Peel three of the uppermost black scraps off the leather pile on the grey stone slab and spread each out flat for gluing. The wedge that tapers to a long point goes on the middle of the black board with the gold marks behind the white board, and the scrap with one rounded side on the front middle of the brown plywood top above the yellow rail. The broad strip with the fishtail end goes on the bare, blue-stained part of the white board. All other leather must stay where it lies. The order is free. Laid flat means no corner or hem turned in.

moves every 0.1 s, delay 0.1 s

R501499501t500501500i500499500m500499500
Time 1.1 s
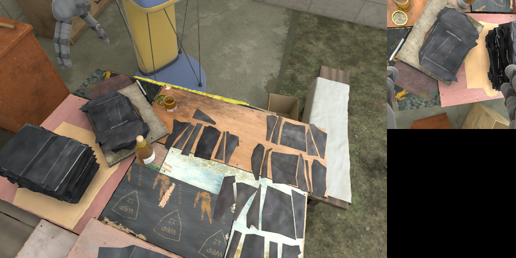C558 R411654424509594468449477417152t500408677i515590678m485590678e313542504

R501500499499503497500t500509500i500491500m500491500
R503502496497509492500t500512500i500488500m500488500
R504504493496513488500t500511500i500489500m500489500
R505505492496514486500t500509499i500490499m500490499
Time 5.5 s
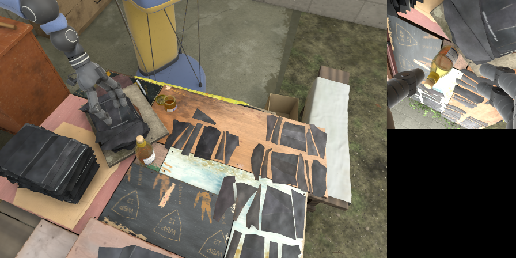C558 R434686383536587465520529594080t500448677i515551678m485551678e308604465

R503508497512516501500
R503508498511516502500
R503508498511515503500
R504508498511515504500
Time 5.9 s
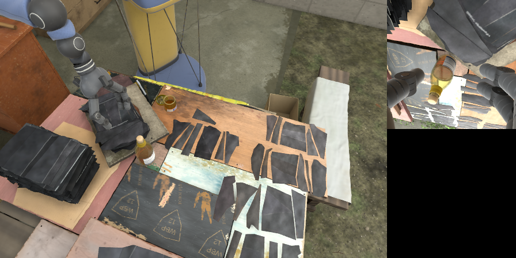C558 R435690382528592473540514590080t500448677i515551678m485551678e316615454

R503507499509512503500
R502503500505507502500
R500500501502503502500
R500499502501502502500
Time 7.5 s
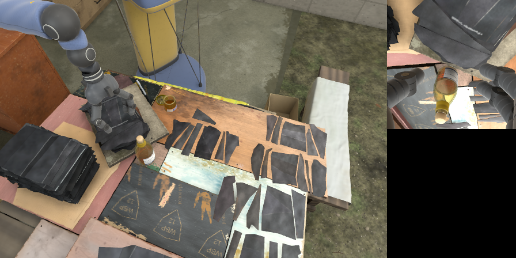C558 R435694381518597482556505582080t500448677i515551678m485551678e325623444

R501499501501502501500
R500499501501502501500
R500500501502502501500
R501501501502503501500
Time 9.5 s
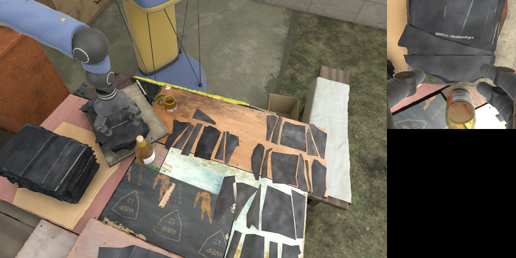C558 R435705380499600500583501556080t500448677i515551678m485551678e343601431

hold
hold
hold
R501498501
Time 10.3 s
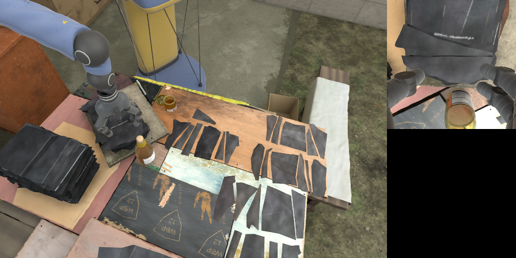C558 R436705380499600499583501556080t500448677i515551678m485551678e343601431

hold
R500499501
R499506500
R499514498500500499500
R499518497501501499500
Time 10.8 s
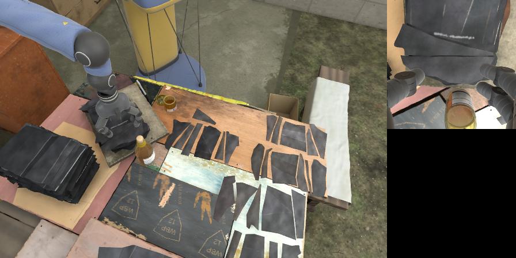C558 R436708380499600500583501556080t500448677i515551678m485551678e343602431

R499517497501501499500
R499513499
R499510501
R500508501
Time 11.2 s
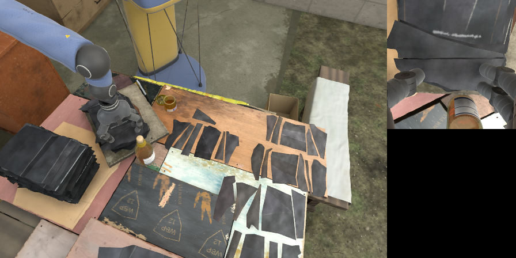C558 R435715379500600501583499556080t500448677i515551678m485551678e344604430

R500508501
R500508501
R500507501
R500505501
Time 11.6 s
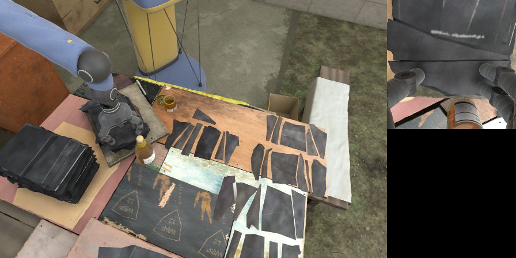C558 R436718379500600501583499556080t500448677i515551678m485551678e344605429

hold
R500503501
Ri500501501
R500503501499500500500m500501501
R500503501500500499500
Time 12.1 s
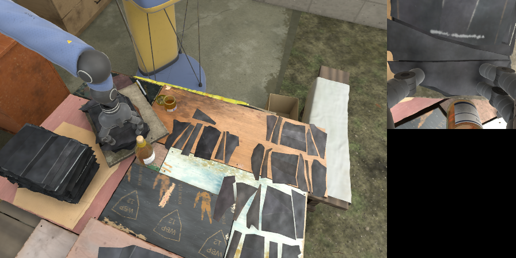C558 R436718379501600501583499556080t500448677i515550678m485550678e344605430

R499504501t500504500i500496501m500496501
Rt500512500i500488500m500488500
R500504501500500500500
Rt500499500i500499500m500488500
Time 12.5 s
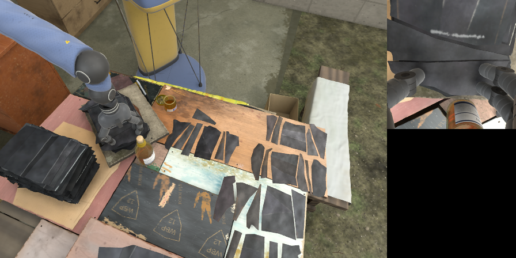C558 R436718379502600501583497556075t500450677i515548678m485547678e343606430

Rt500501500i500499500m500499500
Rt500513498i500492499m500492498
Rt500526495i500483497m500484496
Rt500533492i500477496m500477495
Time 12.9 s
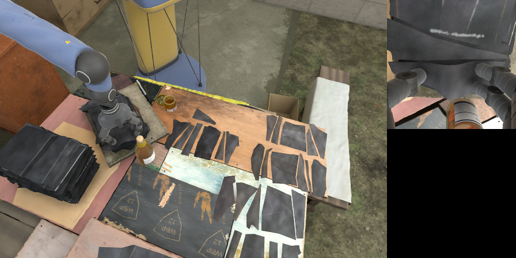C558 R436718378502600501583497556067t500453676i515543677m485542678e343606430

Rt500531492i500477496m500478496
Rt500522494i500481497m500482497
Rt500510499i500488499m500489499
Rt500501503i500495501m500495501
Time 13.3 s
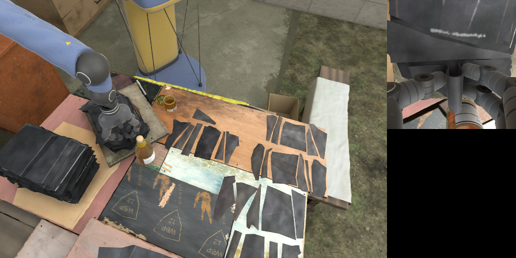C558 R436719378502600502583497556010t500486668i515519673m485519673e343606430

Rt500495505i500500502m500500502
Ri500501502m500500502
R499499502499500501500t500504500i500494499m500493499
R499498502498500503500t500514495i500486496m500485496e506494497
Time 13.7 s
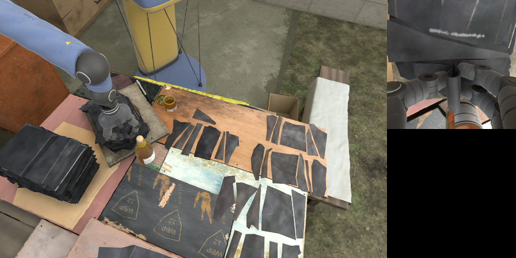C558 R436719378502600501583497556008t500486671i515517675m485517675e343606430

R500496502498500503500t500516493i500485495m500484494e506493497
R501494502t500515494i500487496m500486495e504497498
R500495502t500514494i500488496m500487496
R500495501
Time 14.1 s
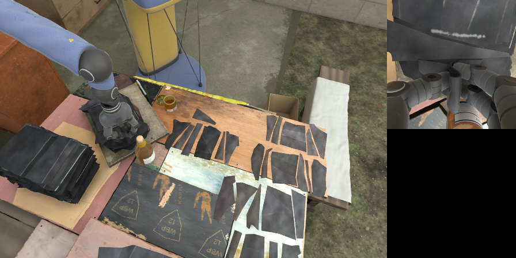C558 R436717379499600499583501556000t500492671i515510674m485510674e344604430

R500495501t500515493i500487495m500486495
R500494501i500486495m500486494
R500488502496501500500t500516492m500486494
R501480503492501500500i500485494m500485494
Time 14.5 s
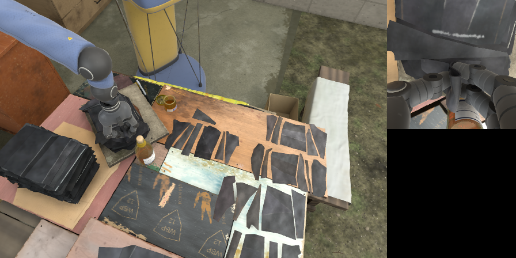C558 R435716378499600499583501556000t500492672i515510675m485510675e343604430

R500474503489500499500t500517492
R500472503488500499500
R500473502488500499500m500485493
R501476502489500500500t500518491i500484493m500484493
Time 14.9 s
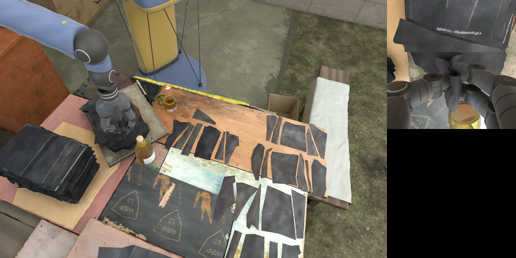C558 R435706379501599483583509555000t500492672i515509675m485509675e336606435

R501485502493500500500
hold
Rm500483493
Ri500483493
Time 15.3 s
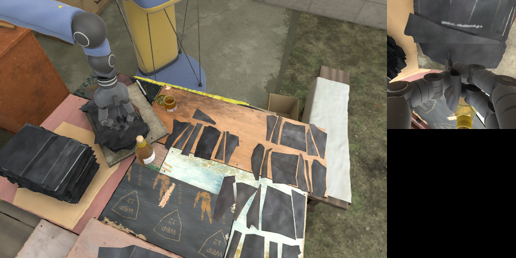C558 R436701379501597475583513554000t500492673i515509676m485509676e335606436

Rm500483492
Rt500519490
R500498502i500483492m500483492
R499498502
hold
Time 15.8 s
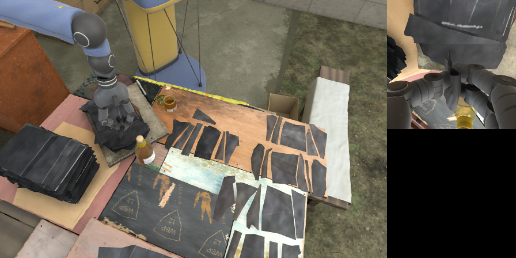C558 R435701379501597475583513554000t500492673i515509676m485509676e334606436

hold
hold
R510495508500503500500t500518491i500485493m500484493
R520491514500505499500t500513494i500488495m500488495e512487492
R532485521500508499500t500510496i500490496m500490496
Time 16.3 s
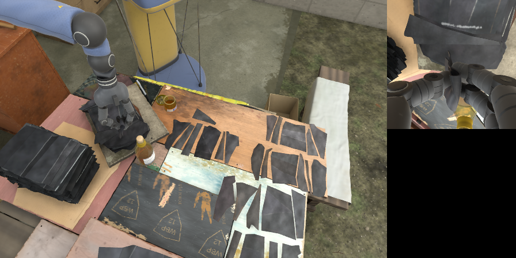C558 R438700381501597475585512552000t500492673i515509676m485509676e337604435

R539482526499511499500t500508497i500492497m500492497
R544483528499512498500t500507497i500493497m500493497
R547484528500513498500t500506498i500493498e543473479
R548488525501513498500i500494498m500494498e549472479
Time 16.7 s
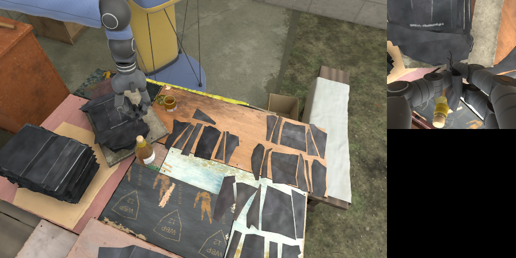C558 R454694391499597474592511538000t500491674i515509677m485509677e353593426

R551491522500513498500t500505498e553475479
R553497519500513497500t500505498e555479481
R555500516500513497500e559482482
R555505514500513498500e562486483
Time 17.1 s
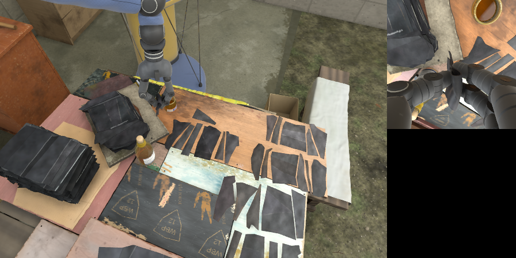C558 R475692399497597474598508519000t500491674i515509677m485509677e378581417

R555508512500513498500i500495498
R554509510499513497500
R554508509499512497500
R554508510499512497500e560499493
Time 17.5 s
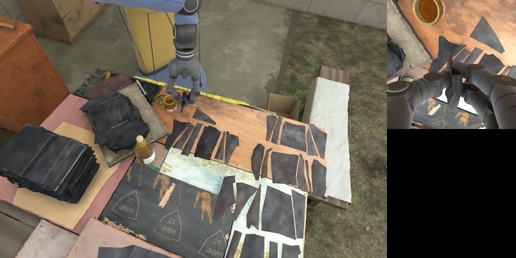C558 R498696404494597474600506500000t500491674i515509677m485509677e405579412

R555509510499512498500e562497496
R555509510499512498500t500504499e563489502
R553509510500512497500e561490506
R552508510499512497500e561485511
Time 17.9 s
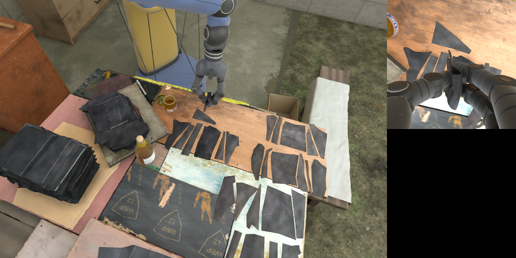C558 R521700407492596475598504483000t500491674i515509677m485509677e433574413

R549510509499512497500t500505498e558493511
R542512508499510498500e547504507
R531514506500507498500e533513502
R522514505500504498500
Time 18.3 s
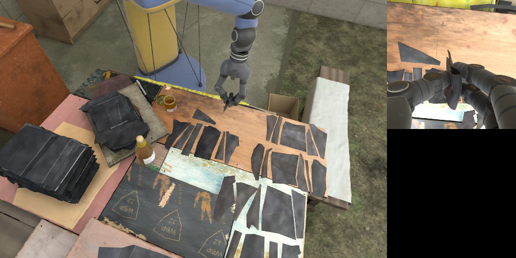C558 R540705410490597476594501467000t500491674i515510677m485509677e454574416

R517515505
R514515504
R514516505
R512516504
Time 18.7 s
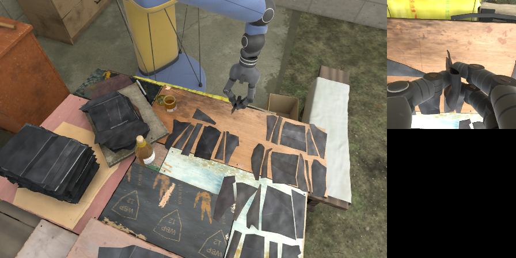C558 R547712412491597476594500465000t500491674i515510677m485509677e462579416

R510516503
R506510503
hold
R500498501
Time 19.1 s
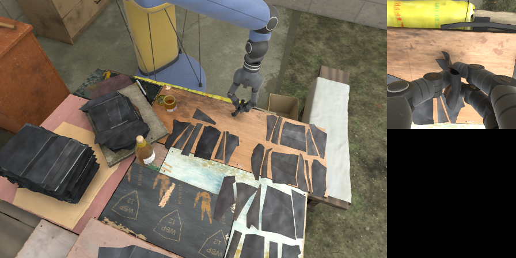C558 R551718413491597476594500465000t500491674i515510677m485509677e465583416

hold
hold
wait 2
R500499501
hold
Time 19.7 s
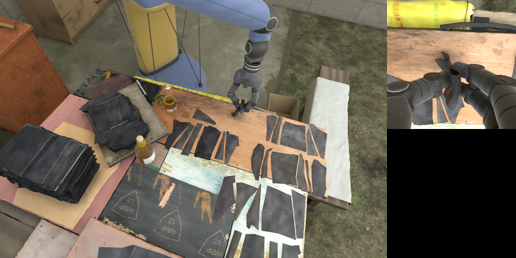C558 R551718413491597476594500465000t500491674i515510677m485509677e465583416

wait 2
R496498502498499496500e489499497
R492498503496498492500
R490497504496497489500
R491497505496497489500
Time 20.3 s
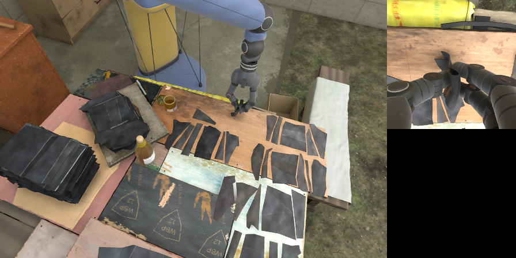C558 R549718413499596473594492467000t500491674i515510677m485509677e456582414

R495498504
R499499503499499497500
R501499501
R500499501500500500500
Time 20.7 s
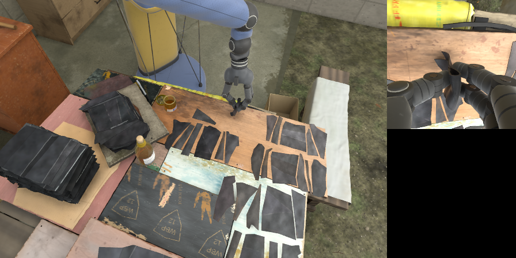C558 R548718414508595470594483470000t500491674i515510677m485509677e451582413

hold
Rt500500499i500499499m500499499
R500498501t500491501i500508500m500508500
Rt500484502i500514501m500514501
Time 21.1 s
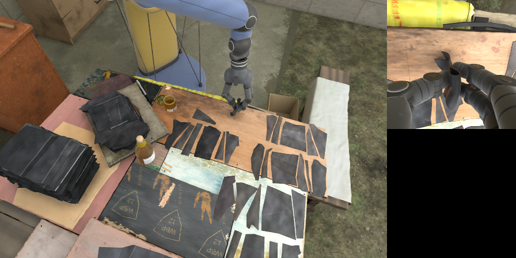C558 R547718414508595470594483469000t500488674i515511677m485511677e451582413

Rt500484502i500515501m500515501
Rt500488502m500511501
Rt500496500i500504500m500505500
Rm500501500
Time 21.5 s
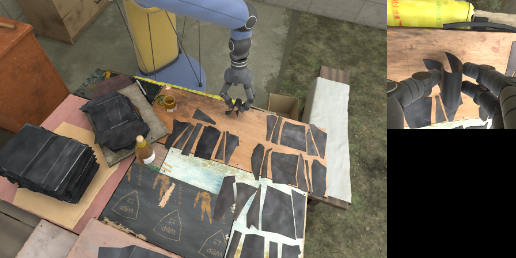C558 R547718414507595470594483469031t500472677i515525678m485526678e451582413

Rt500501500
Rt500501500
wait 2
R499499501499500498500t500492500i500508500m500507500
R499499500499499497500t500484500i500516500m500516500
R498499499498499496500t500482500i500519500m500518500
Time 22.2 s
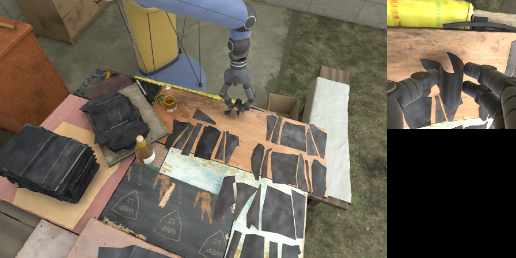C558 R547718413510595469593481470043t500466677i515532678m485531678e449583412

R498499498498499496500
R498500498499499496500
R499500498499499497500m500503500
R499502498t500499500
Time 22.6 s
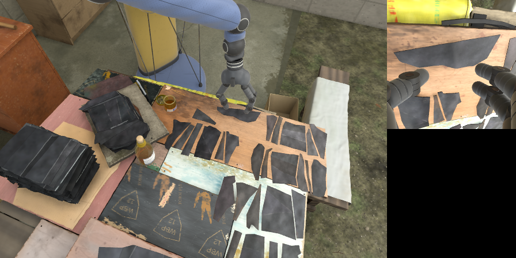C558 R547718412515594468593475472068t500454677i515545678m485544678e444584411

R498503497
R499505497501500502500e503503500
R499506497501501504500
R500507498501501505500
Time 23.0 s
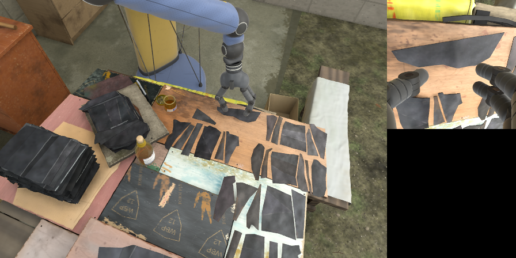C558 R546721410513594468593478471068t500454677i515545678m485545678e446585411

R500507499502502506500
R500507499503502506500
R501506499502502506500
R500503500501501504500
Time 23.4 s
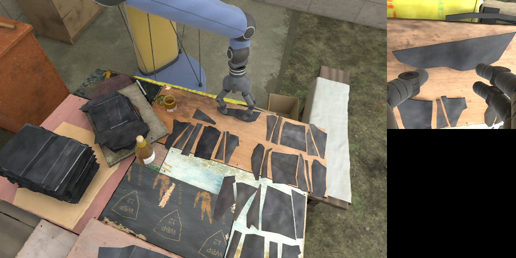C558 R546724409504596471594487468068t500454677i515545678m485545678e452586412

hold
hold
hold
R504496503506497501500
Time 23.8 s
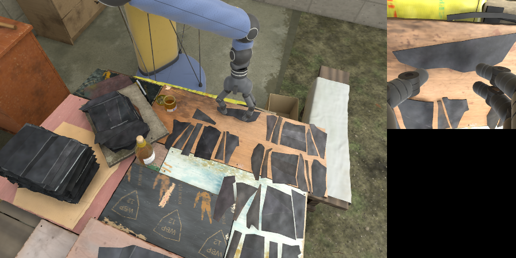C558 R546725410503596472594488468068t500454677i515545678m485545678e453586412

R508494505513495503500
R509493505516494503500e497504498
R508495505515494503500e501504499
R507498505513494502500
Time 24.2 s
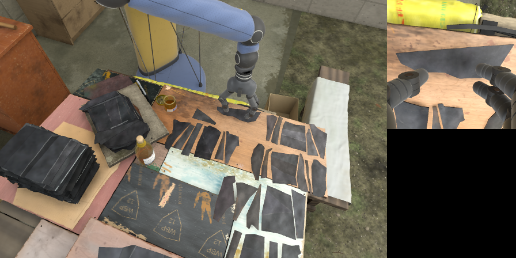C558 R549723412500600491597498474068t500454677i515545678m485545678e452587412

R506502504510496501500
R504506503505498500500
R502509502
R500511502
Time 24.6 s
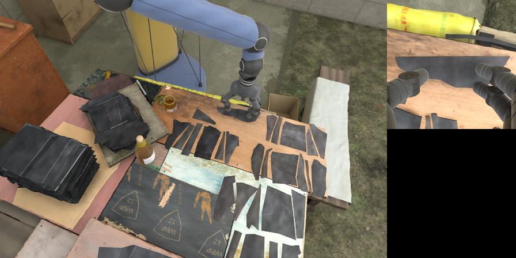C558 R551726413499600500598501478068t500454677i515545678m485545678e453590411

R500511501500500500500
R500506501
hold
hold
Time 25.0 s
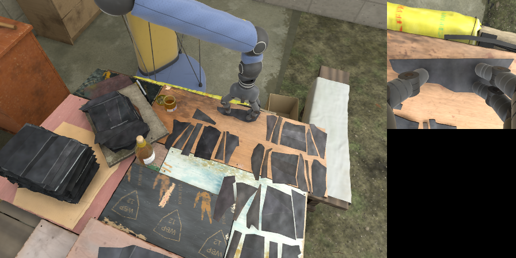C558 R551728413500600500598500478068t500454677i515544678m485544678e453592411

R499501501i500501501
R499500500m500502501
R496500496500503501500
R493500491500505501500
R491500488500507501500i500501500e497502499
